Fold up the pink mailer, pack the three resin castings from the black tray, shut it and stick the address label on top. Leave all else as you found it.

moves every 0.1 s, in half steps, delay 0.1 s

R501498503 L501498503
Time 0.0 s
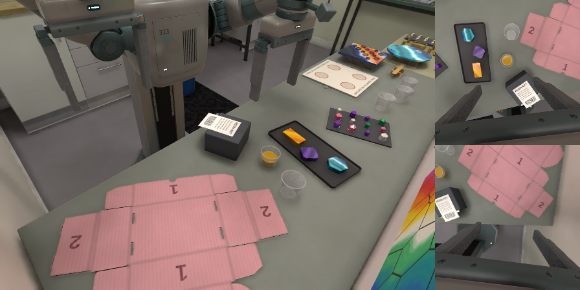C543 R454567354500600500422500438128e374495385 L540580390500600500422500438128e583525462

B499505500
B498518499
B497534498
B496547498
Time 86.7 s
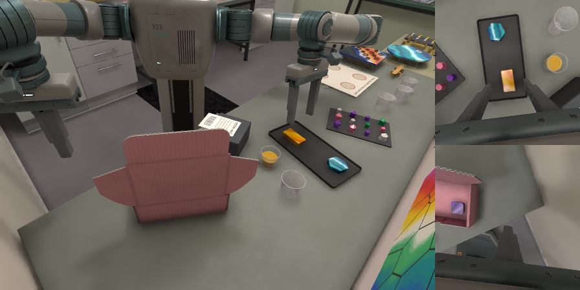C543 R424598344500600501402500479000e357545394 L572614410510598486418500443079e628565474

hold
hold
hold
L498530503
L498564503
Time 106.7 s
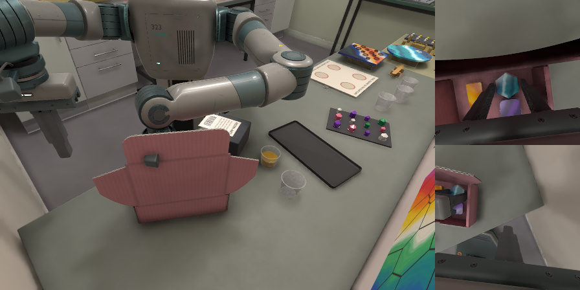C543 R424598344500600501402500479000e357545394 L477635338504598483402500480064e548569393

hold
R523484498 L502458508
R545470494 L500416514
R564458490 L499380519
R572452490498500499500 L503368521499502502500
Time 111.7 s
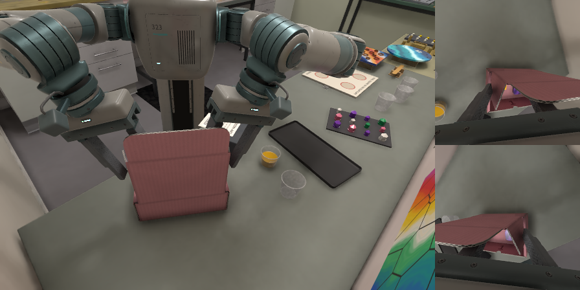C543 R468598333534594504406534505076e381551384 L504598340467594490415466459076e581560407

R446482509494486501481 L549488531494514501481e545498530
R417450533489480505500 L568488575492524502500e583508556
R425418558485482512540 L556494610489526505540e597514570
R463390562481484518540e482418527 L530512631491526506540e594532568
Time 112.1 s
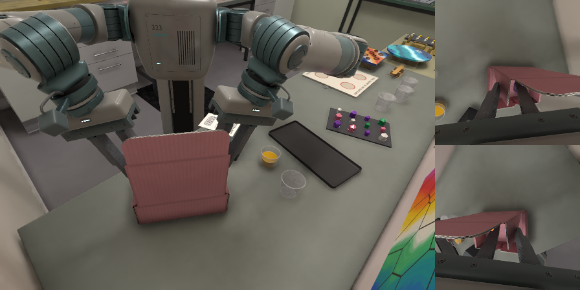C543 R465598334533594504406533502037e378551385 L507599343467594490415465461037e585560410

R504378548480488523540e532404521 L512536629493524507540e580544564
R539374524480488525518e580398513 L491570600494524508515e555558544
R563376504480488525500e616402510 L473592566496524509460e530566523
R580388484480488525500e645412511 L471580536497518508460
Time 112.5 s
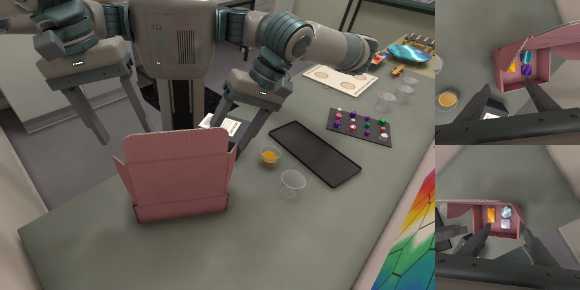C543 R462580342523597495403523492085e378538389 L510602362462592489412461475085e598565421

R591406465479488524460 L479548517499510504460
R600438444479488524460 L489518509499504502460
R599470432480490523460 L495504504500502500460
R575492442484492516460 L498500503
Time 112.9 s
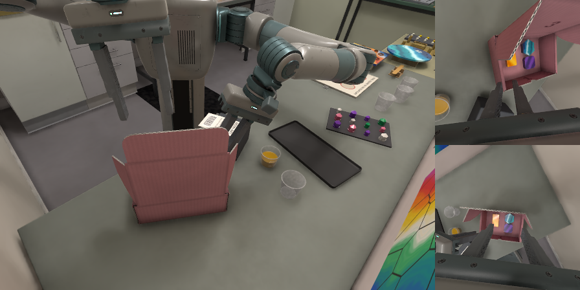C543 R476564337511598486402508483052e401525391 L507612366459591491411458482009e600572422

R542500463489496509460
R513502485493498503486
hold
hold
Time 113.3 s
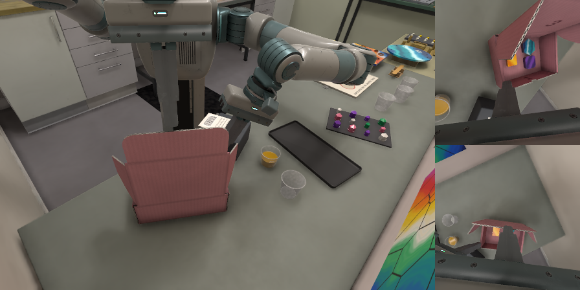C543 R485564330504598481402500480000e418524392 L507613366458591491411458482000e600572422

R499498502
hold
hold
hold
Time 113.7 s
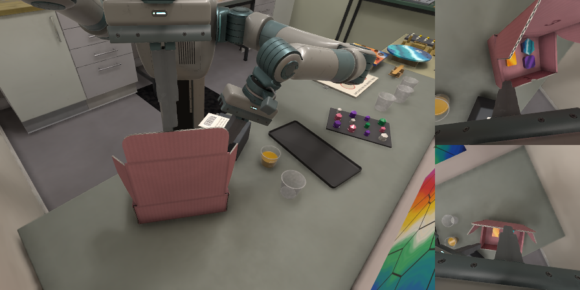C543 R485563330504598480402500480000e418524392 L507613366458591491411458482000e600572422

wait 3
R496498502
hold
hold
R495506504 L494510501
R493514503 L493524503500498500500
R495524497 L492538504
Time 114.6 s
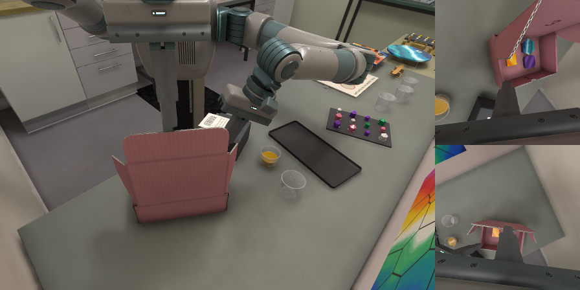C543 R485563330504598480402500480000e417524392 L507613366458591491411458482000e600572422

R496528495 L495542504
R492520523 L496532502
R486514556e451496498
R484528566
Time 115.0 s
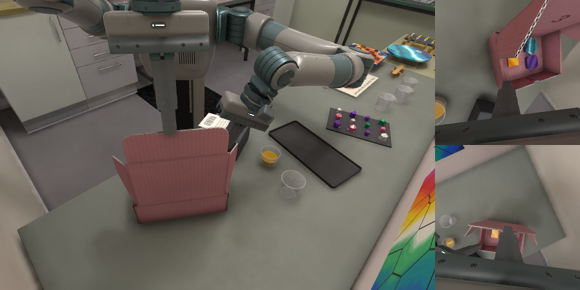C543 R485567330504598480402500480000e415526391 L506617366458590491412457482000e600575422

R487546559
R487564552
R488582550
R489594545
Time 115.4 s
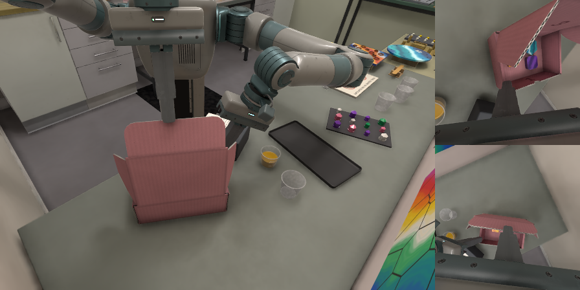C543 R483569340505597478402500480000e406525391 L506617366458590490412457482000e600575422

R490584539
R495582518e480536484
R501584488
R511590445
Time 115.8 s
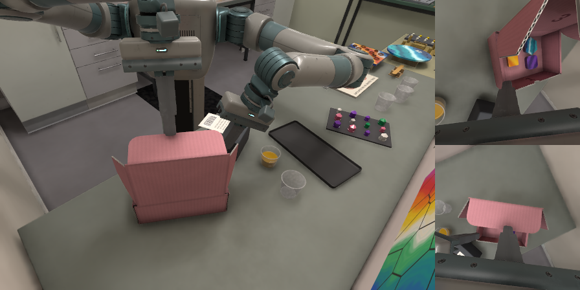C543 R481583345505598479402500480000e400531388 L506618366458590491412457482000e600575422

R515582421
R505540472
R489488545e474486507 L502510501
R470446588503500495500e438464516 L511474502501498496500
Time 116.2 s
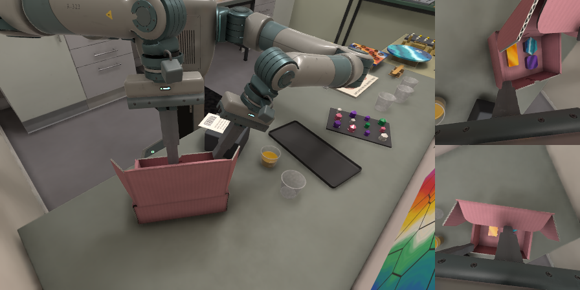C543 R483595337504598480402500480000e403538385 L506618366458590491412457482000e600575422

R457426589508502488500e422464520 L521432502502496494500
R447424568514504483500e417476519 L527390499502494494500
R441420545516504480500 L528362495500494493500
R434420519517504478500 L524358482500494493500
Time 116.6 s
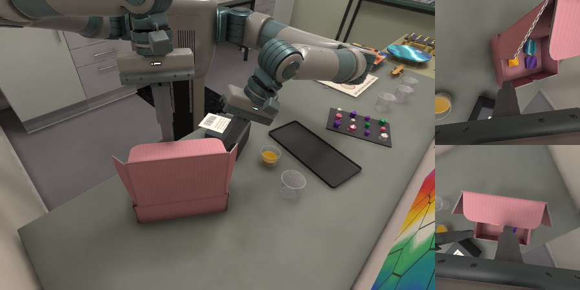C543 R478587349508598483402505480000e392533388 L508611366459591491411458480000e600571422

R435426490517504478500 L521360468502494494500
R440446460519504479500 L515364452502494494500e456418473
R453470434518504481500 L510376439502494494500
R471500421516504480500 L494410419502494494500
